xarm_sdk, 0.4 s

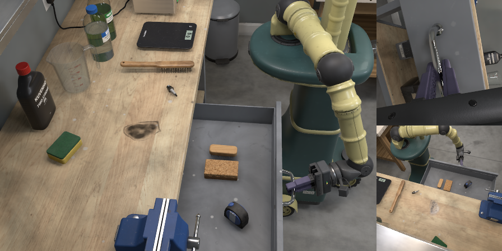R 50 580 777, 92 34 -19, 21 0 98, 11. Camera 204 1360 1895, 13 -67 -74, -99 -13 -5
arm.set_servo_cartesian([50.3, 580.0, 776.6, 101.2, -4.3, 109.5])
arm.set_gripper_position(87)

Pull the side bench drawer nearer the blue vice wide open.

arm.set_servo_cartesian([14.0, 579.1, 776.3, 101.2, -4.3, 110.0])
arm.set_gripper_position(2)
